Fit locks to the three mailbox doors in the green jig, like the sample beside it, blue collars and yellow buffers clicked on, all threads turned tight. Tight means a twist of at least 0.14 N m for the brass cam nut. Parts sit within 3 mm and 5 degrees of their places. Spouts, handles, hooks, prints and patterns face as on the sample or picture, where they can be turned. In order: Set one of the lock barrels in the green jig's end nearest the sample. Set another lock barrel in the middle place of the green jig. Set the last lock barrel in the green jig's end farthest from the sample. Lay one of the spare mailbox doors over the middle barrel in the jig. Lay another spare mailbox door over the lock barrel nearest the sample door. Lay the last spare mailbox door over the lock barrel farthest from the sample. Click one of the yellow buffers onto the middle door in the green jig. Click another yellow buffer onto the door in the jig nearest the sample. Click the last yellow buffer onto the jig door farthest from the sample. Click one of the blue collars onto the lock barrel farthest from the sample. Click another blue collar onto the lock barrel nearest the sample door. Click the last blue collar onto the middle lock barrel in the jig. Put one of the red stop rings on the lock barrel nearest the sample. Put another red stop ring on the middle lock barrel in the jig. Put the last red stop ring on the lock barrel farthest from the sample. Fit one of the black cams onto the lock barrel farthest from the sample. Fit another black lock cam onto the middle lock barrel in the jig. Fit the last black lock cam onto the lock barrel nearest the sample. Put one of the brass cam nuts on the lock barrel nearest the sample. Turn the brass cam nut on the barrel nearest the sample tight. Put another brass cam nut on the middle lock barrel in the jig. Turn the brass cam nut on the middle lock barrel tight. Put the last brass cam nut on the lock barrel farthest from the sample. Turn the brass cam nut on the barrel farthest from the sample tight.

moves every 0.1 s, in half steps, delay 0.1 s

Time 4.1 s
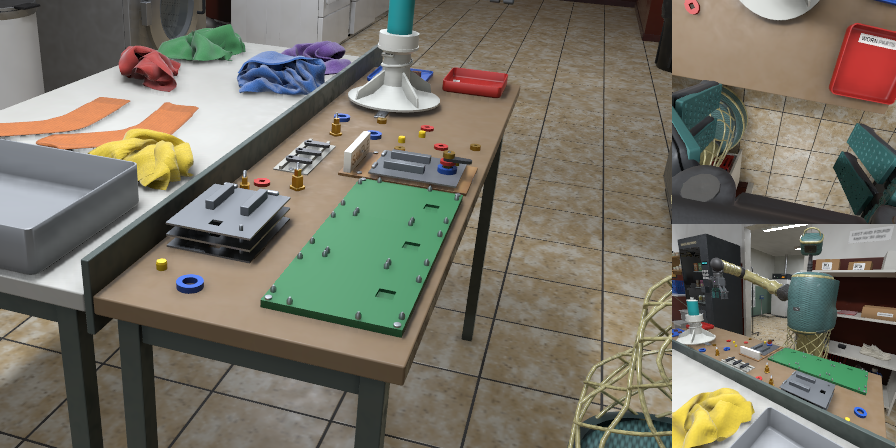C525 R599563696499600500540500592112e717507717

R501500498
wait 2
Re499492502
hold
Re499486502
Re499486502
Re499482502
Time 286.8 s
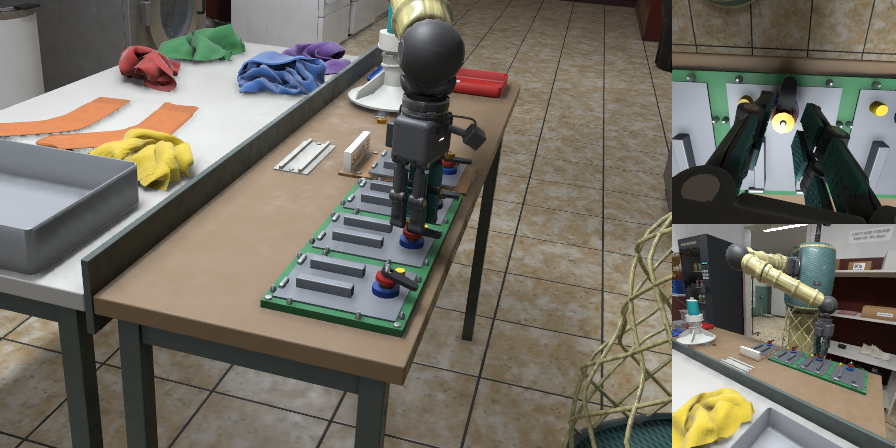C525 R532611504500600500456500410029e531506614

R503498499498398499500e498486493
R502500501500396500500e497482495
R500500500500396500500e498486493
R499498497500398500500
R500500500500408500500e498486493
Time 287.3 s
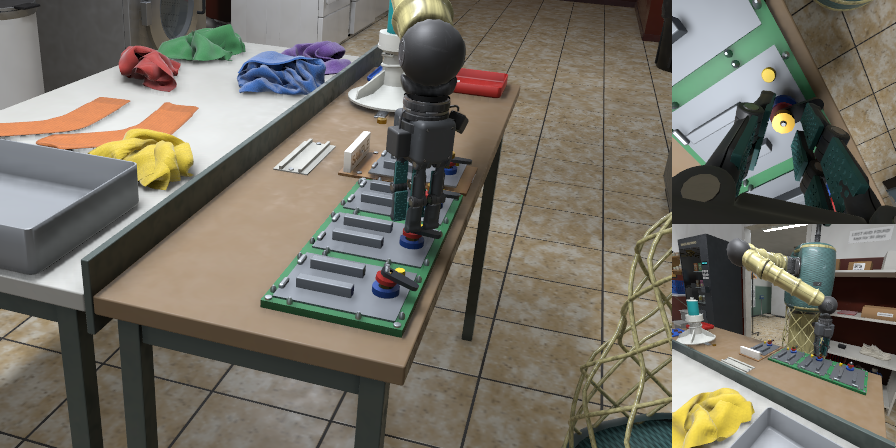C525 R533611504500600500550500414029e530502612

R502500501500422500500
R500498500500450500500
R498498499500480500500
hold
hold
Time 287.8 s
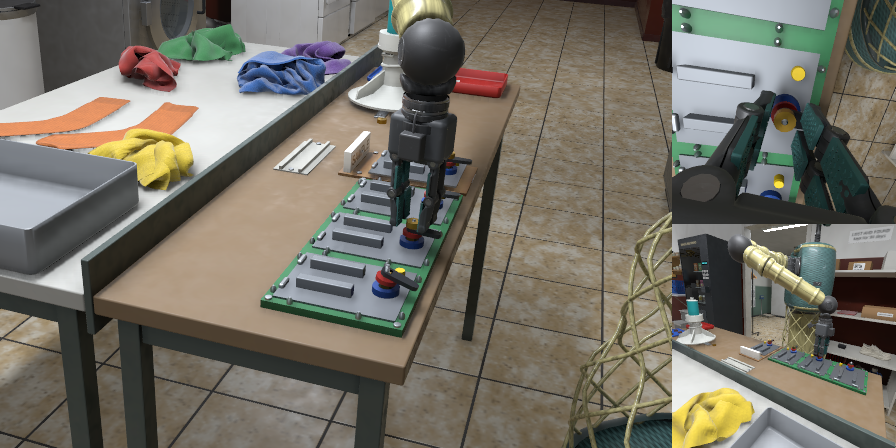C525 R532611504499600500590500456029e530498610

R502500501500500500471
hold
hold
hold
hold
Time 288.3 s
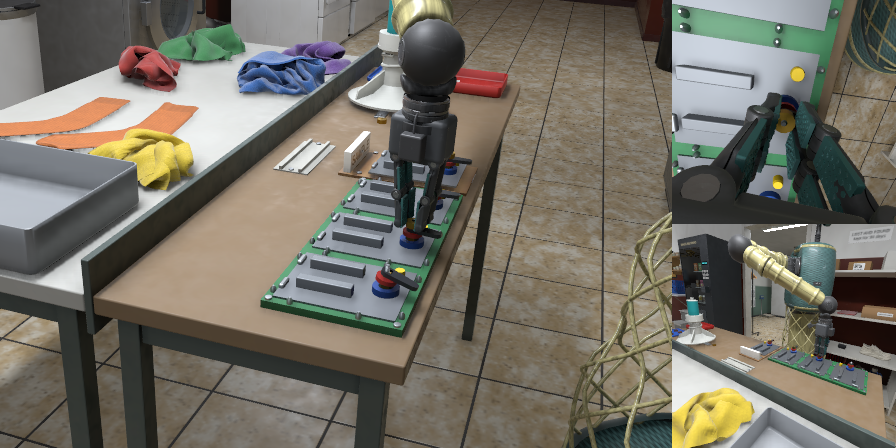C525 R533611504500600500590500456017e530498610

R500498500500516500500e501508503
R500498500500542500500
R501500498500568500500e502516507
R501500498500588500500
R501498498500598500500e502514507
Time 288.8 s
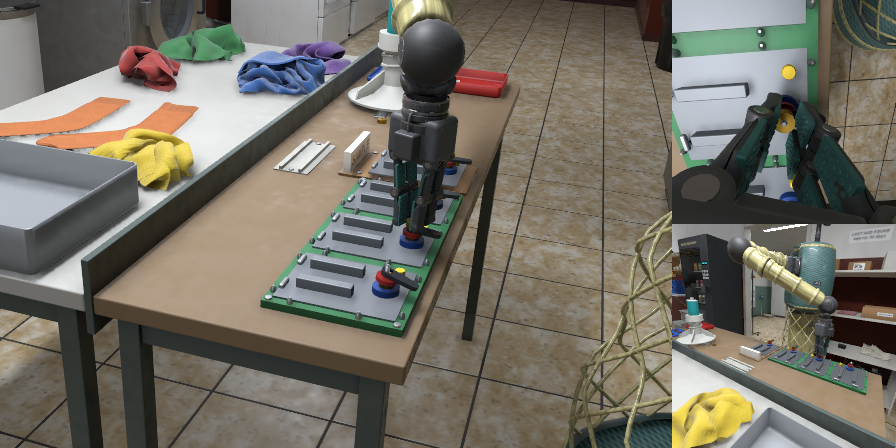C525 R533611504500600500573500432017e530501611

R500498500500600500500e503520509
R501500498500600500500
R501500498500600500500e503516511
R501498498500600500500e503520509
R501500498500602500500e504520514
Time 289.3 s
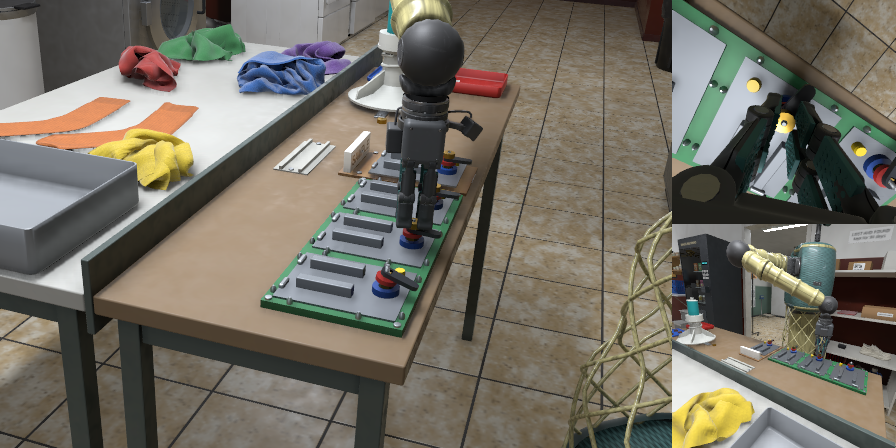C525 R532611504500600501487501401017e530505613

R501500496500602500500e503520509
R501500496500600500500e503518509
R501500496500600500500e503516509
R501500498499602502500e504518508
R501500498499600502500e505524510
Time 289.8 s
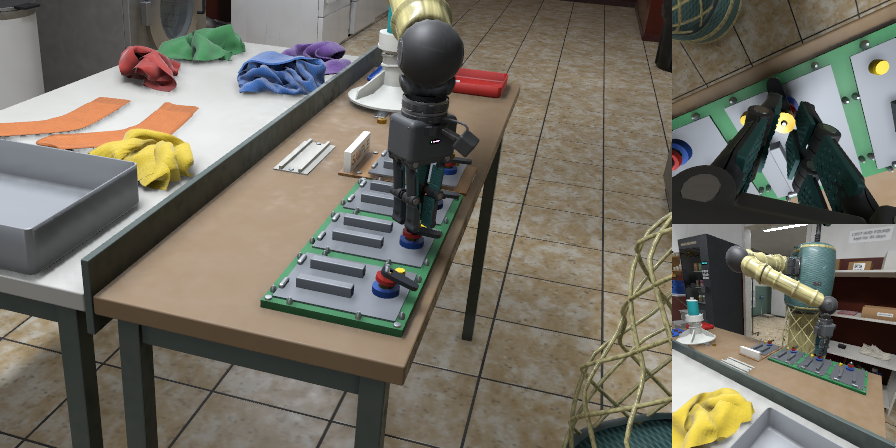C525 R532611504500600501411500454017e531510615

R501500498500602500500
R501500498498602499500e505520510
R501500496500602500500e505524510
R501500498500602500500
R501500498500600500500e505520510
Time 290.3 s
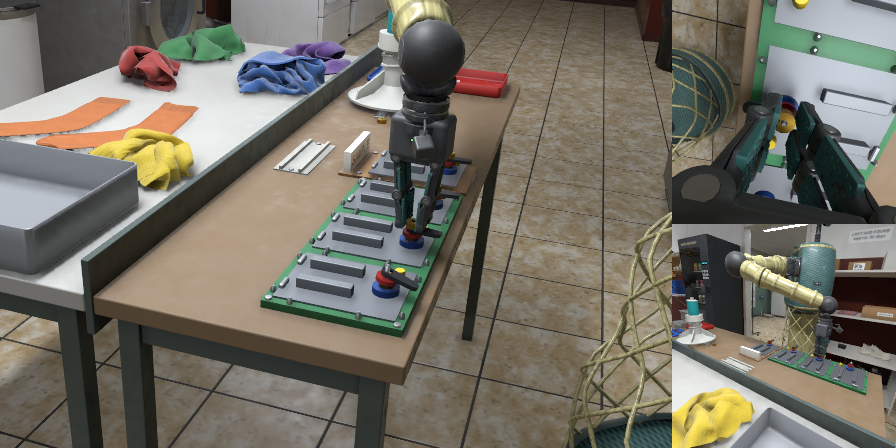C525 R533612504500600500412499547017e532515617

R501500498498600499500e507526511
R501500498498602499500e507524511
R501500498500602500500e506524506
R501500498500602500500
R501500498500592500500e506522506
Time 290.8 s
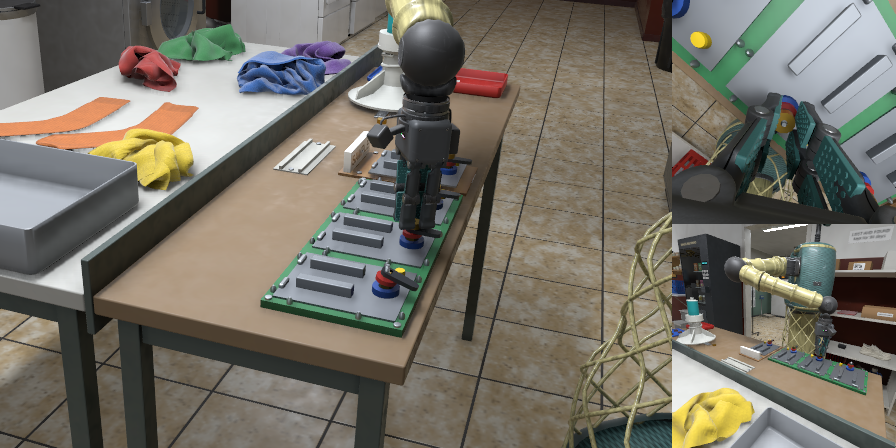C525 R532612504500600500488500599017e534521619

R501500498500576500500
R501500498498550499500
R501500498498522499500
R501500498500506500500
hold
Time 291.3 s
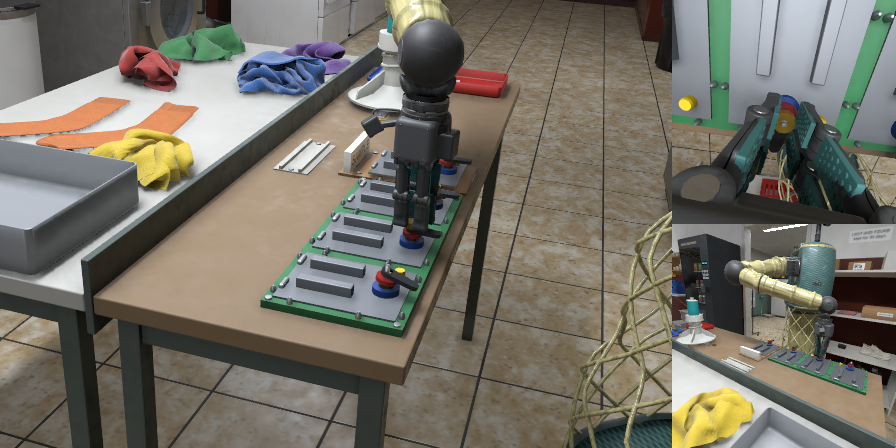C525 R532612504500600500543500590017e535524620

hold
R501500498500512500500e503512503
R501500498500530500500
R501500496500530500500
R501500498500518500500
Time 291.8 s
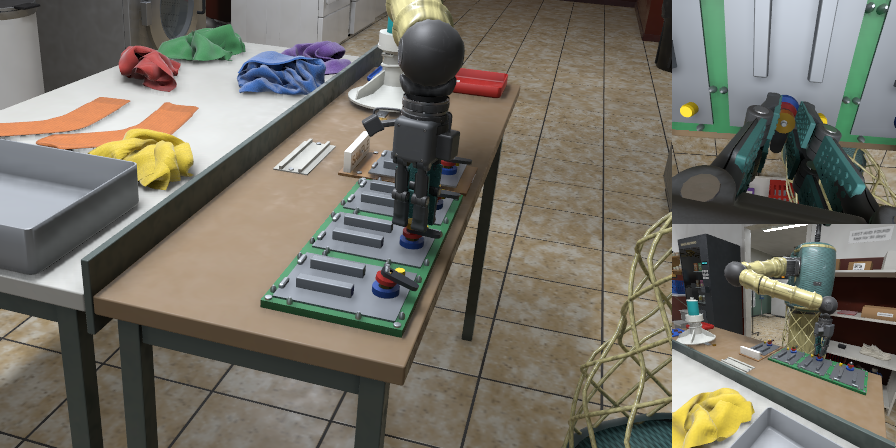C525 R533612504500600500552500585017e535526620

hold
hold
R501500498500492500500
R501500498500480500500
R501500498500476500500e499498502
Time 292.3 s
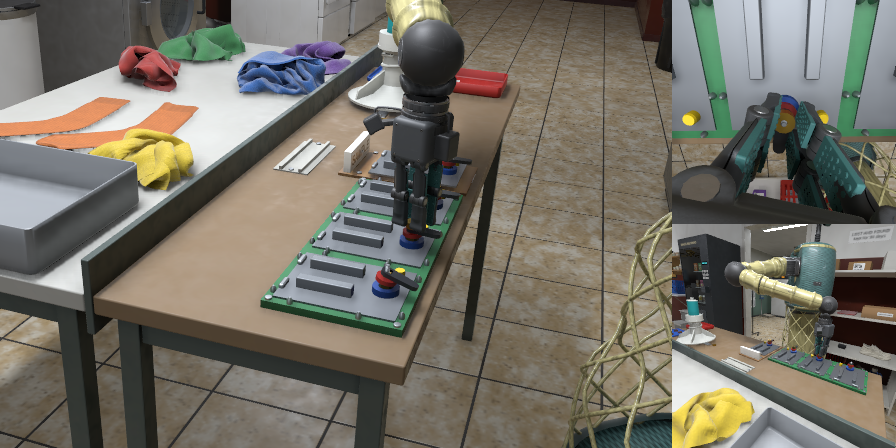C525 R533612504500600500556500583017e535525620

R501500498500478500500
hold
R501500498500496500500
hold
hold
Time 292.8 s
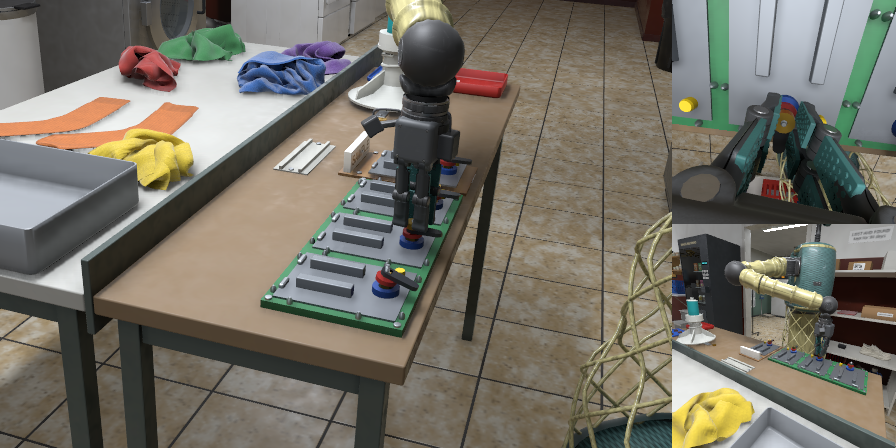C525 R532612504500600500544500590017e535525620

R500500500498498499512
hold
R501500498500500500500
hold
hold
hold
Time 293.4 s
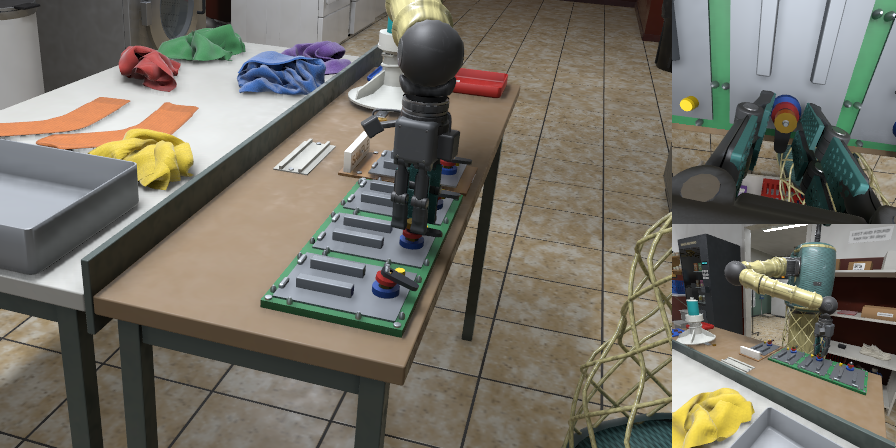C525 R532612504500600500544500590029e535525620

hold
R500496500
R502486501
R502474507500498500500
R499468535500492500500e508482539
R499470567500484500500e519478569
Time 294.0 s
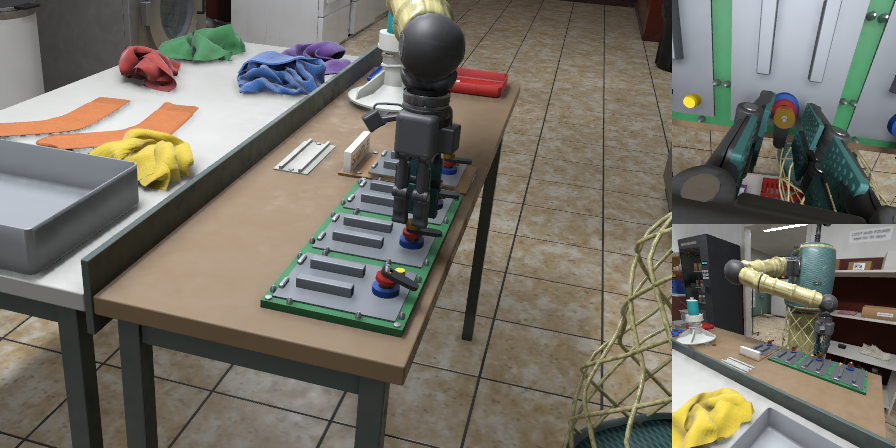C525 R533609505500600500543500590029e535523621

R500480590500474500500e528476587
R498490602500468500500e537476598
R499496607500466500500e543476598
R500500608501466498500e549478596
R500500608501466498500e554480593
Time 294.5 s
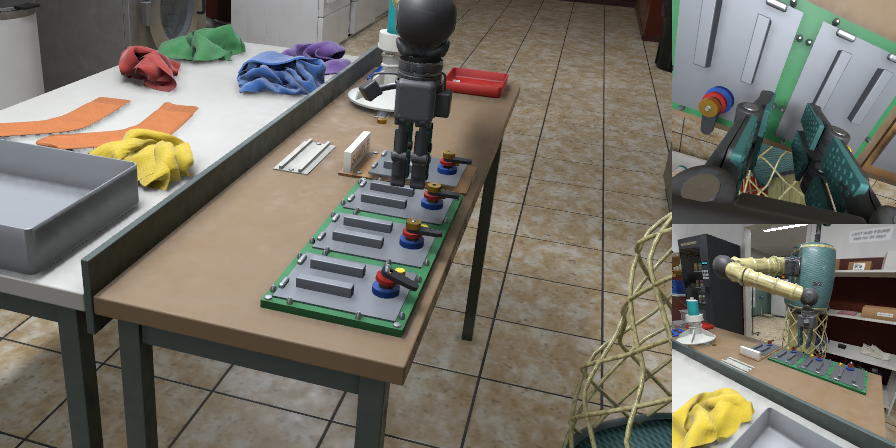C525 R532604529499600499520501598029e543516645

R498500609502466501500e558480593
R497500611502466501500e563480590
R500500608500464500500e567478585
R499498607500464500500e572480583
R500500608503466499500e572480576
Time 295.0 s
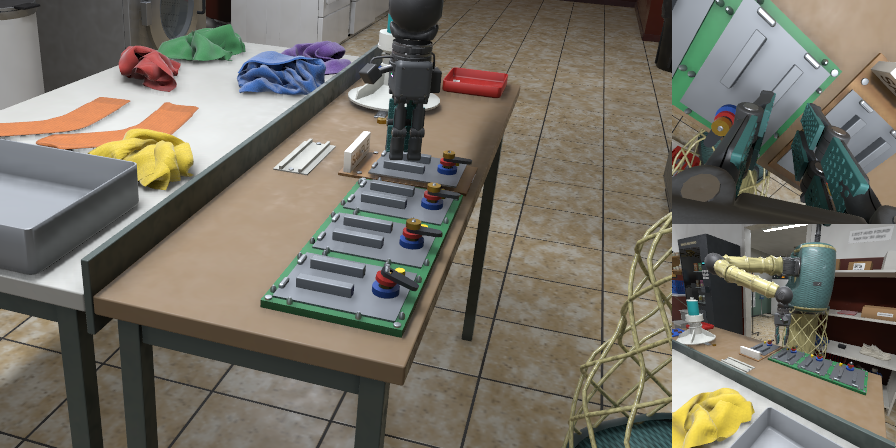C525 R532604559500600499486501599029e560511670

R499500607503466499500e575482573
R497498606500466500500e581486569
R498498609500466500500e584486565
R500500608502466501500
R499500605502466501500
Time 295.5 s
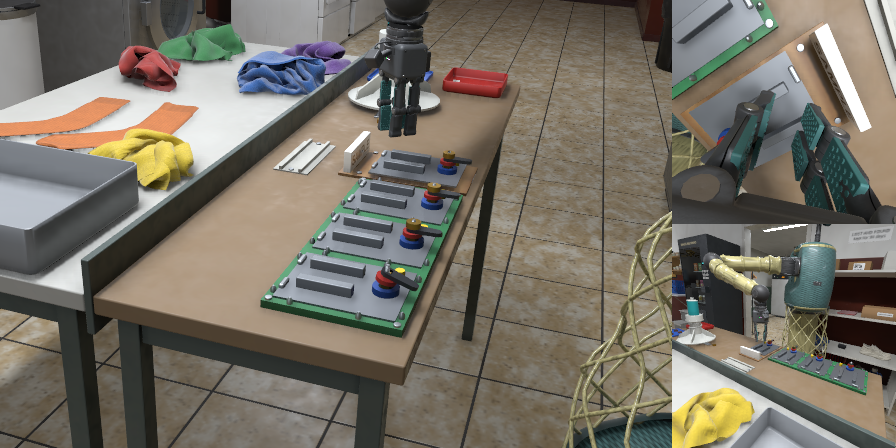C525 R532604590500600499455501589029e582506691

R497498604500466500500
R499500607500464500500
R500500608500464500500
R500498608502466501500
R499498607502466501500
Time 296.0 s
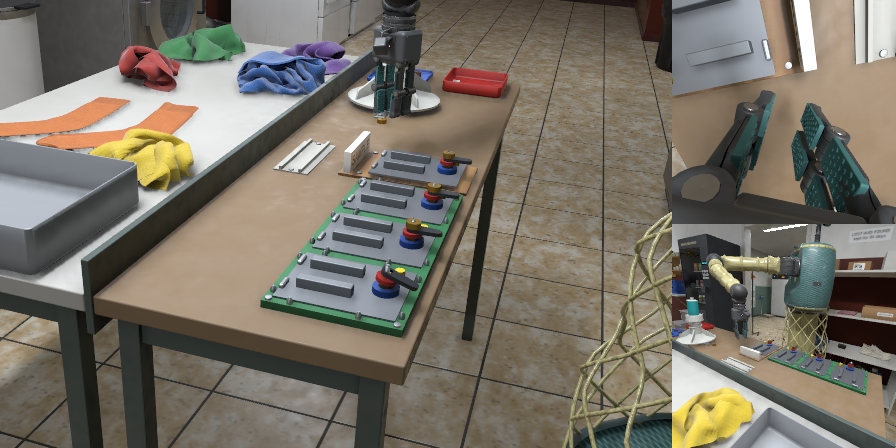C525 R531604619500600499428501570029e605503704

R499500607500466500500
R499502607500466500500e560490522
R499506601502466501500e550490514
R499512592502468501500e541492511
R500524570502478501500
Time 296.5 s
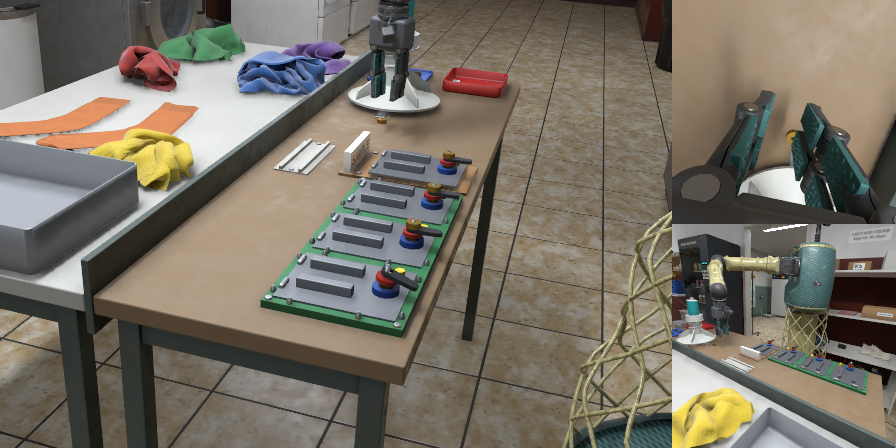C525 R531605649500600499410501543029e623500710

R500532546502486501500
R499528523
R500520506
hold
hold
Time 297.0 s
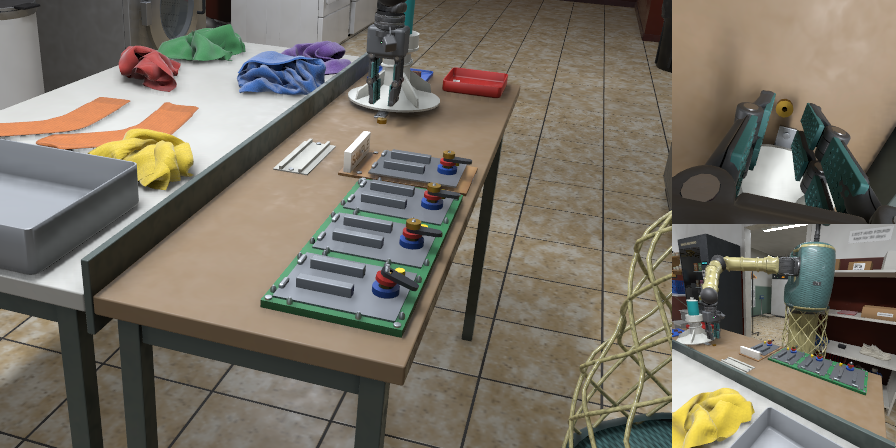C525 R531612661500600500405500532029e626500711

R502496494
R502498494500498500500
hold
R502498494
hold
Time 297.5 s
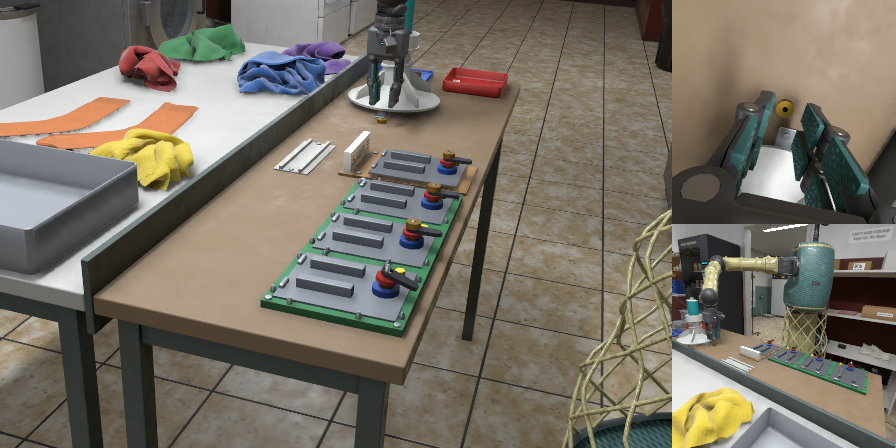C525 R531612661500600500405500531029e626500711

hold
R502500494
R502500494
hold
R503500499
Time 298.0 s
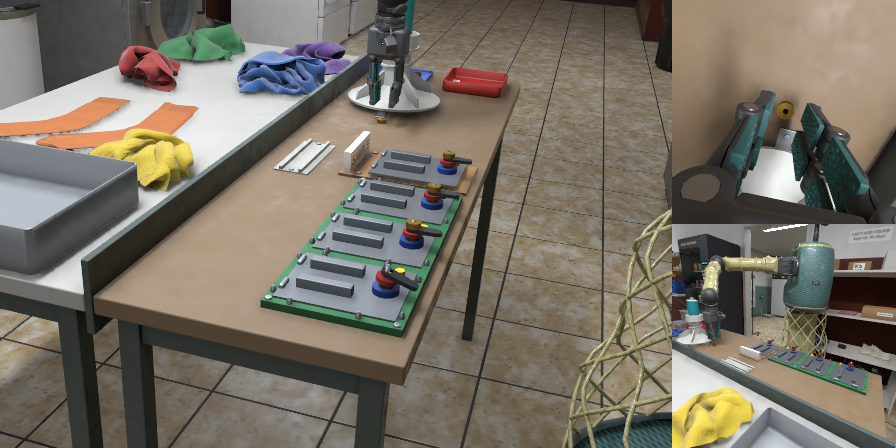C525 R531612661500600500405500531029e626500711

hold
hold
R499514502
R499526504
R497540503
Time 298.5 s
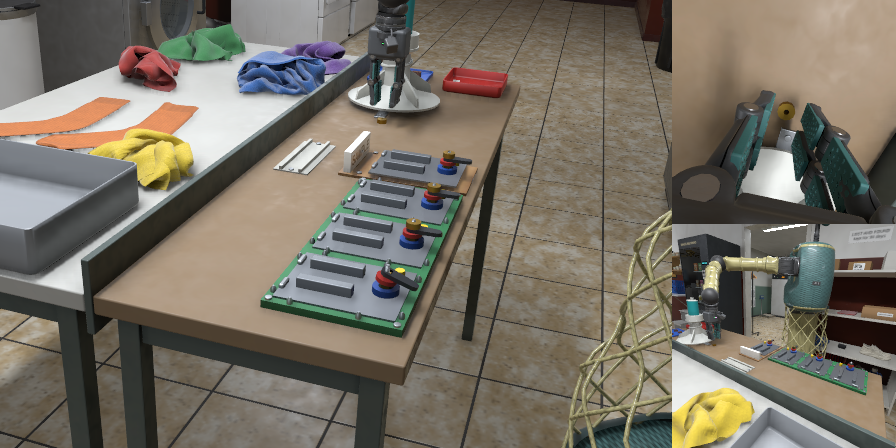C525 R531613661500600500405500531029e625500711

R499546504
R501538503
R499522502
R500510500
hold
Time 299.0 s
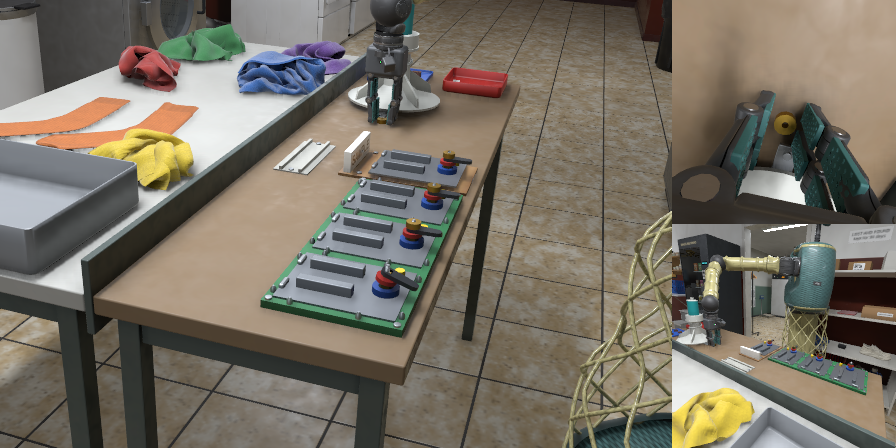C525 R531622661500600500405500531029e620501709

hold
hold
R501498498
hold
R500498500
hold
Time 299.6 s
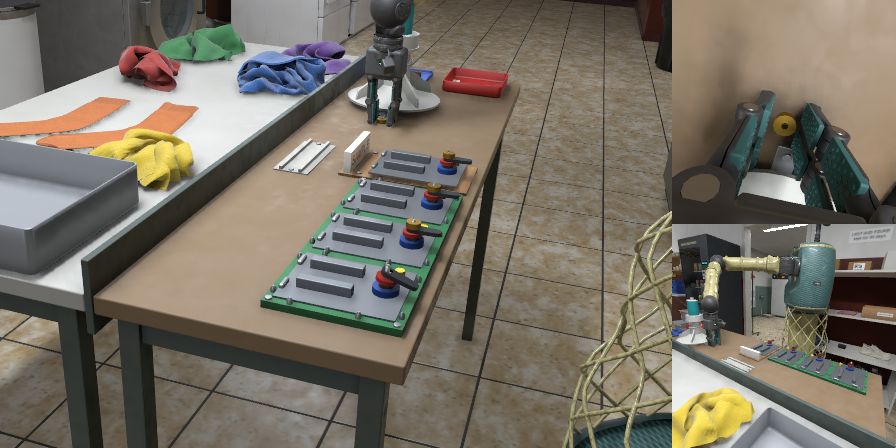C525 R531623661500600500405500531029e620501709

hold
hold
R501498496500500500471
hold
hold
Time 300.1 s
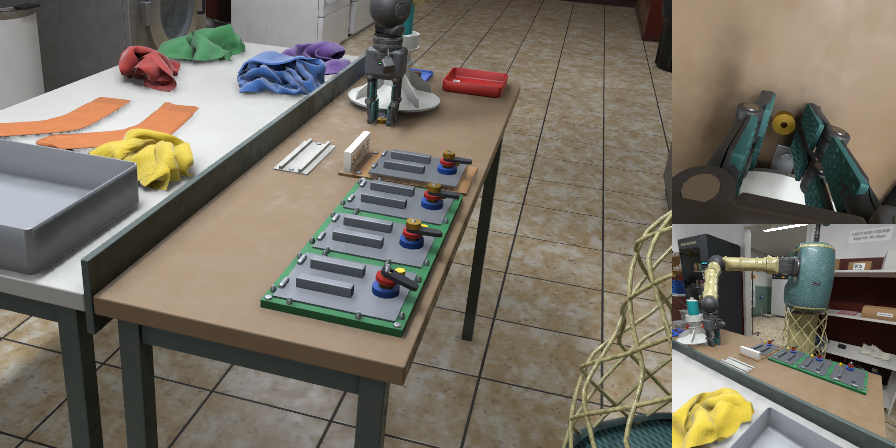C525 R531623662500600500405500531025e620501709

hold
R501490498
R501478498
R502458492502496501500
R501434484502490501500
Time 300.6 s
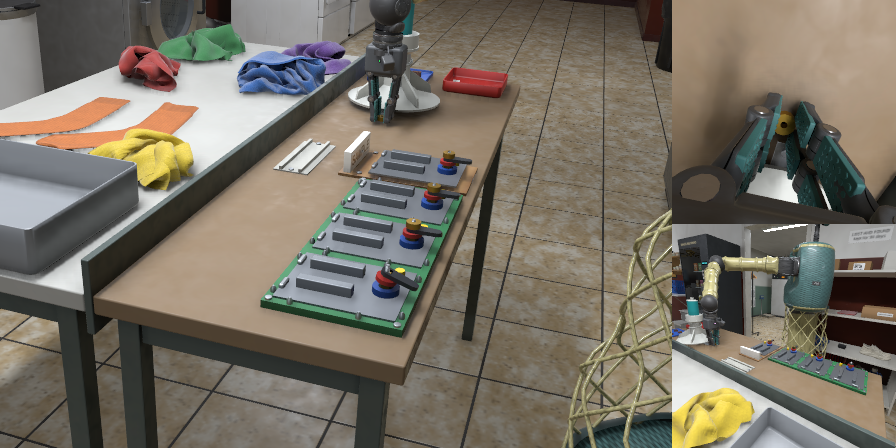C525 R531621662500600500405500531017e622501710

R499424464500478500500
R498432436500466500500
R496450410500460500500
R496476396501458498500
R494492391501456498500
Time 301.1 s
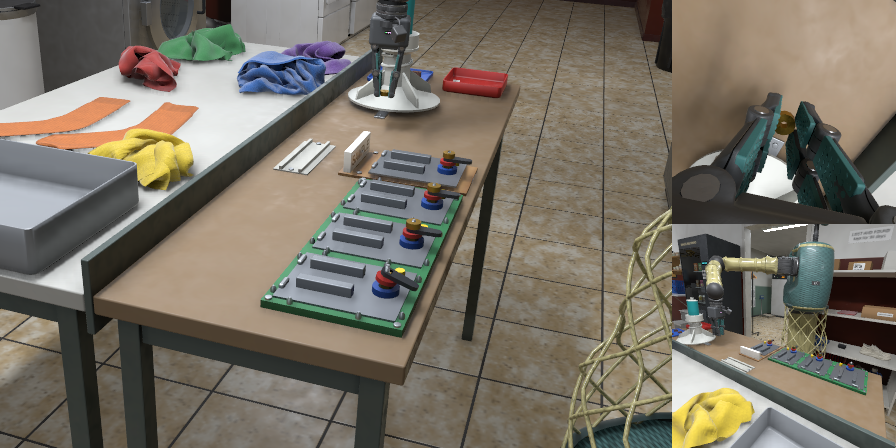C525 R530604649499600500400499507017e623500710

R494498389498456499500
R496500391498458499500
R497502394498458499500
R496504396498458499500e432514465
R494504395498456499500
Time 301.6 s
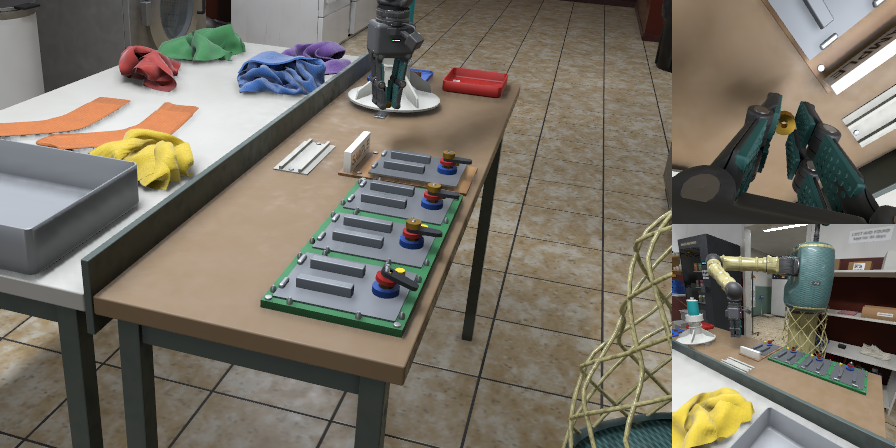C525 R529602619500600500406500467017e603502702

R496504398498456499500
R493500399497458501500
R495502399499458502500
R496498398500458500500
R496496391500458500500e422514436
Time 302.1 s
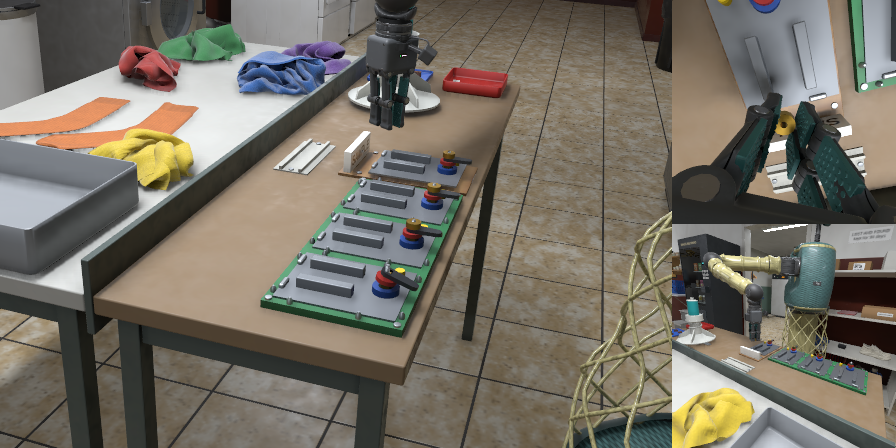C525 R527603591500600500427500431017e581505689

R496498389500458500500e422514430
R496500391498456499500e424510424
R494498395498456499500e429510422
R496500396497458501500e432506419
R497500394499458502500e434504417
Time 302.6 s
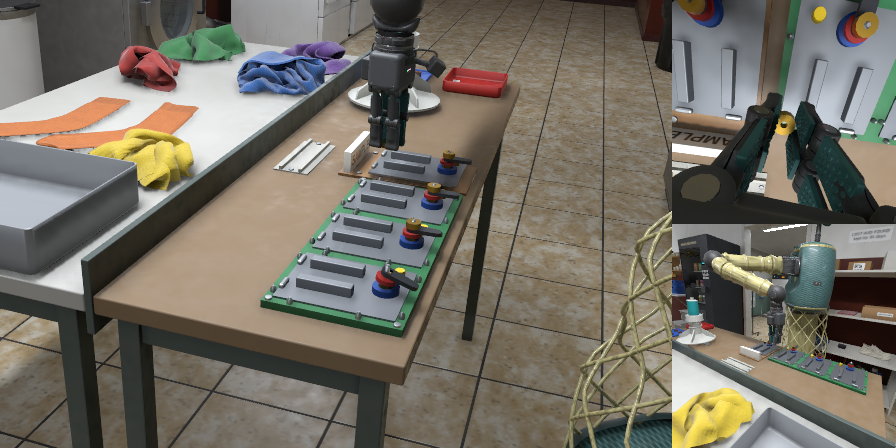C525 R525603561501600500461501408017e559508669

R497498394499458502500e439510410
R496498391500458500500e441506409
R495500393498458499500e446504407
R494498395498458499500e453506407
R496498396499458502500e457504406
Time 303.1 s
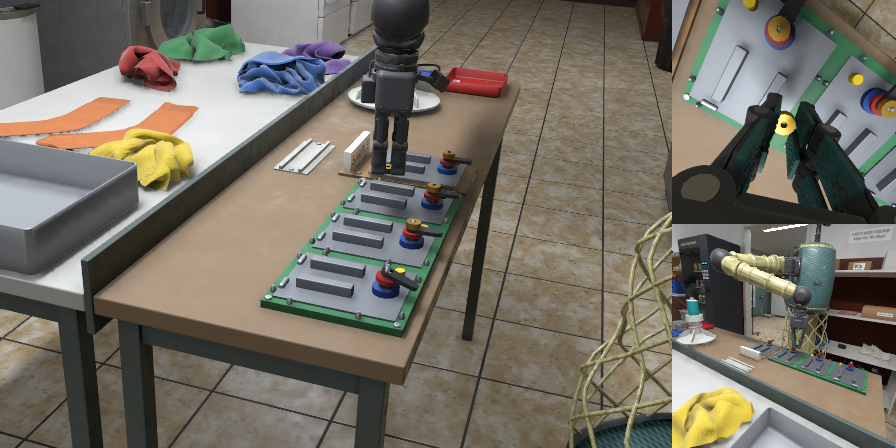C525 R524603531500600500501500400017e542510644

R497500394499456502500e460502403
R496500391498456499500e465504400
R495500393498458499500e471504402
R494498395499458502500e476502401
R497498394499458502500e481508399
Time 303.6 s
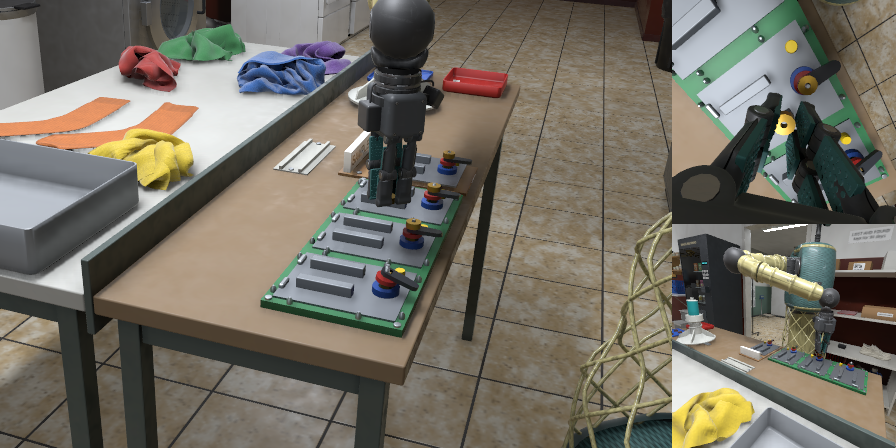C525 R523603502501600500541500409017e532511616

R496500396499460502500e485506398
R496504402497462501500e490504408
R496506417498470499500e495506420
R497510432500480500500e498510434
R499512453499488502500e500512454
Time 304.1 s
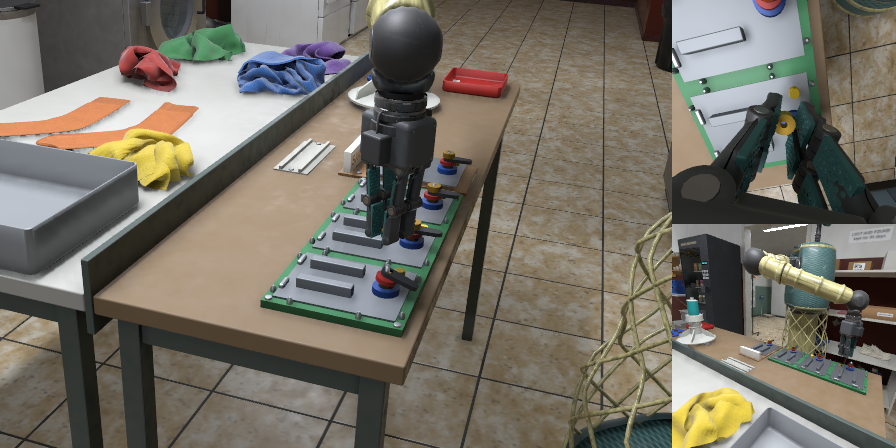C525 R521604475501600500571500429017e528512589

R500514475
R499510491
R498504499
hold
hold
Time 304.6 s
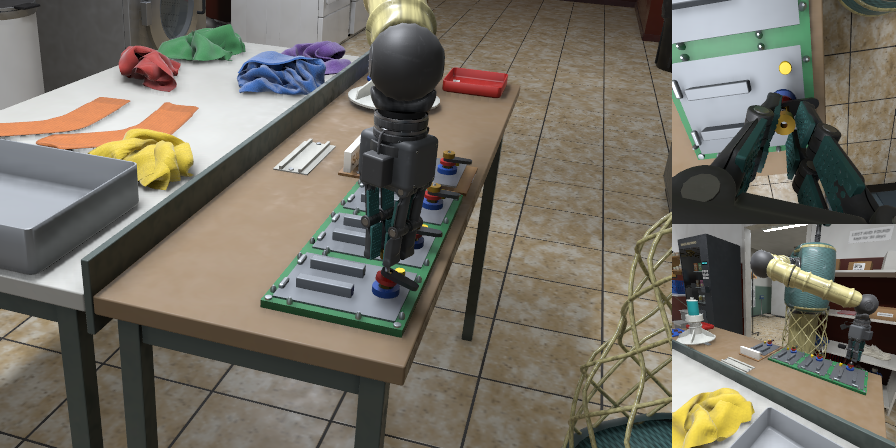C525 R521606468500600500574500433017e528514582

hold
hold
R499500502
R501502503
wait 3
R500506500
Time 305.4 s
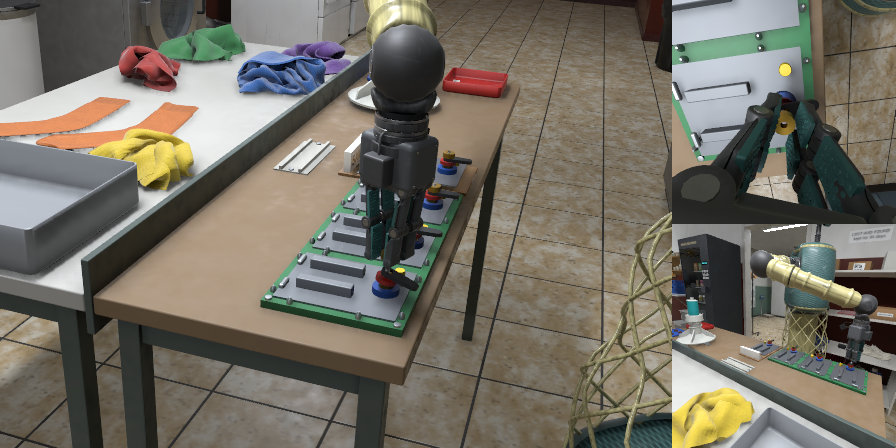C525 R521607468500600500574500433017e528514582

R499512502
R499514502
R500514500
R501512498
R501510498
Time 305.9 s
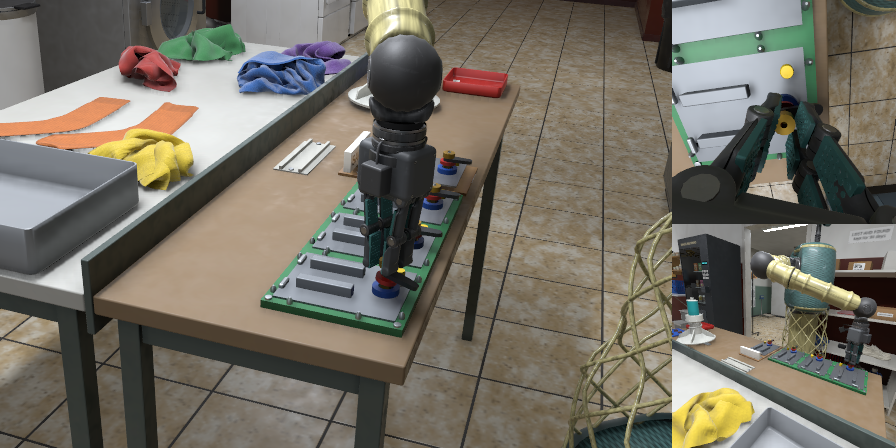C525 R521610469500600500574500433017e528515582

hold
R502502501
hold
hold
R500500500500526500500e502512507
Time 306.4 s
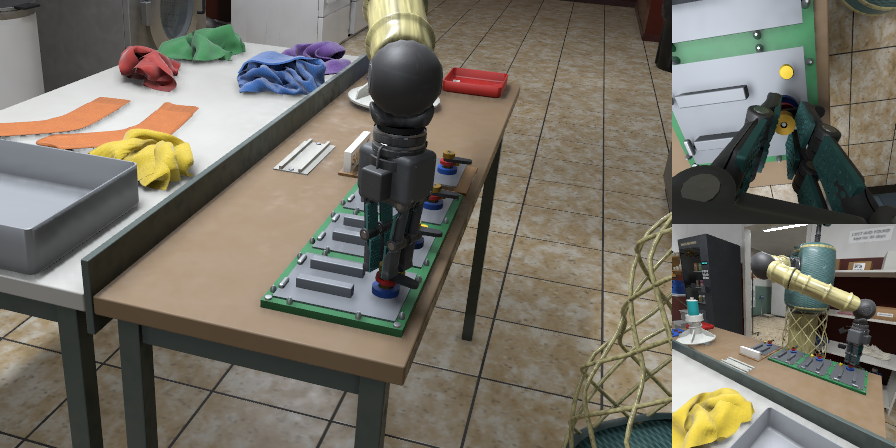C525 R521611468500600500574500433017e528516582

R500500500500556500500
R500500500500578500500e502514501
R500500500500592500500e503516505
R500500500500598500500e503514505
R500500500500600500500e503514505
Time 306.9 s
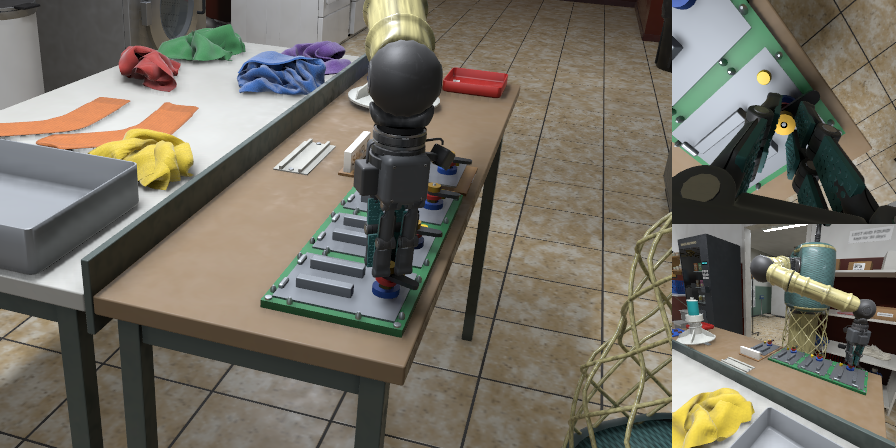C525 R521611468500600500519500402017e529519583

R500500500500600500500e502514501
R500500500500600500500e502514501
R500500500502600501500e503516503
R500500500502600501500e503516503
R500500500500600500500e503516503
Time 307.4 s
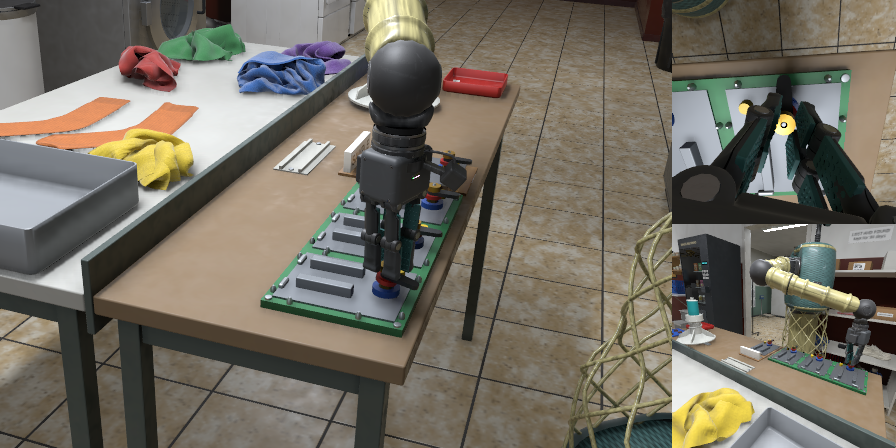C525 R521611468500600500431500427017e529523584

R500500500500598500500e503516503
R500500500502598501500e503516503
R500500500502600501500e504518501
R500500500502600501500e505518504
R500500500502600501500e505518504
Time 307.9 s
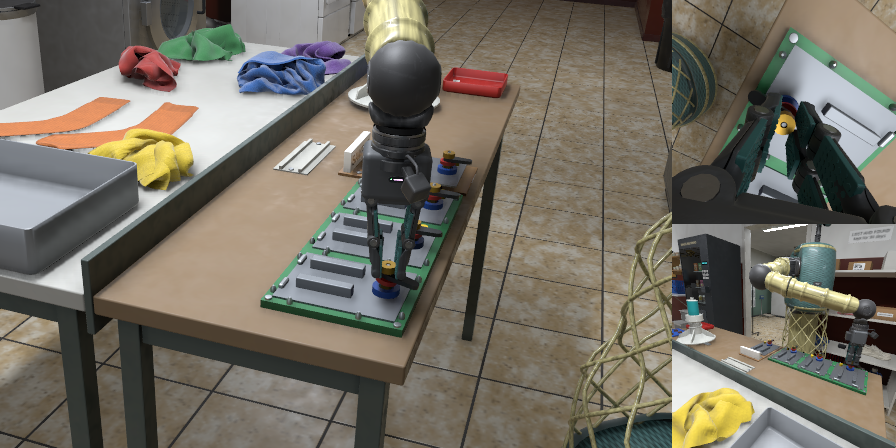C525 R521611468500600500401500513017e530528585

R500500500502600501500e505518504
R500500500500602500500e505520504
R500500500500604500500e505520504
R500500500502604501500e506522502
R500500500502604501500e508526502
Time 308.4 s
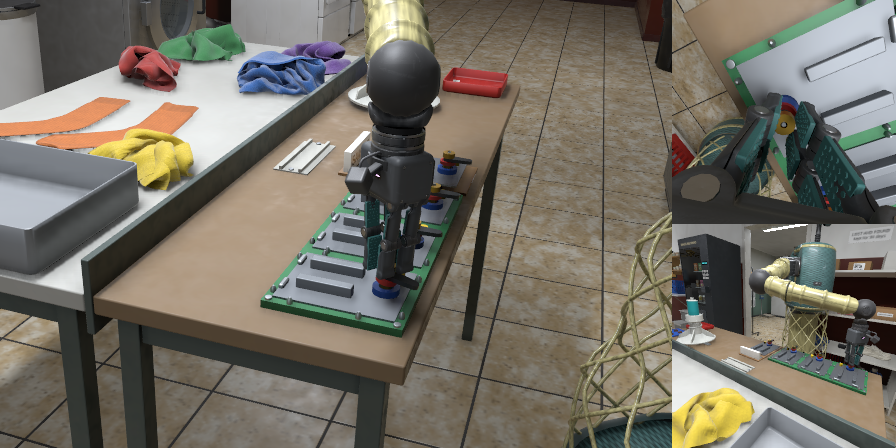C525 R521611469501600500455501589017e532533586

R500500500502604501500e508524502
R500500500502604501500e508522502
R500500500502604501500e508524502
R500500500500606500500e510528503
R500500500500606500500e510528501
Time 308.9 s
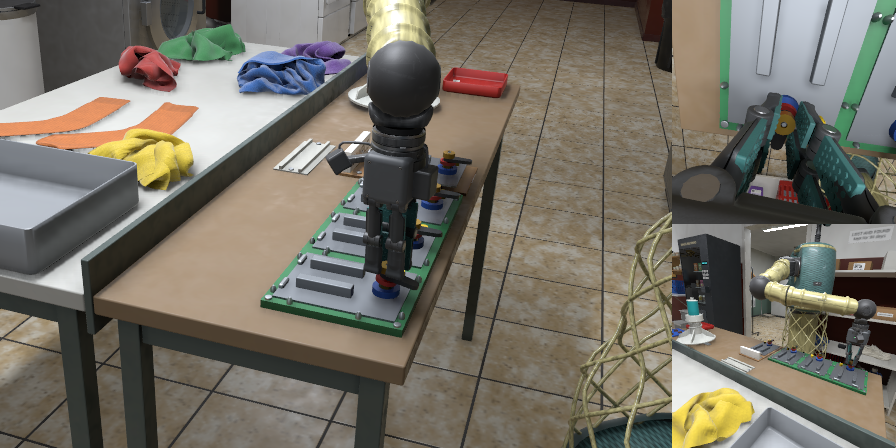C525 R521612468501600500551500586017e534540587

R500500500502598501500e509524499
R501500498502582501500
R501500498500558500500e506516500
R500500500500528500500
R500500500499508502500
